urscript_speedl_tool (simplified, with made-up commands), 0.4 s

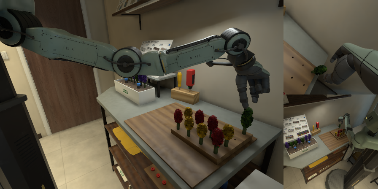R 404 263 536, 11 98 -18, 85 0 53, 32, tips 19 21 149, 19 92 150, 8 53 89, -13 49 80. Base. Camera 446, -3 35 93, 100 8 0

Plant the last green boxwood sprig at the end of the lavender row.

speedl(in_tool([0.019, 0.001, 0.088, 0.00, 0.00, 0.00]), a=5)
rq_move(206)
set_thumb([0.000, 0.017, 0.000])
set_index([0.000, -0.021, 0.000])
set_middle([0.000, 0.000, 0.000])
set_ring([0.000, 0.000, 0.000])
set_base([0.000, 0.000, 0.000])
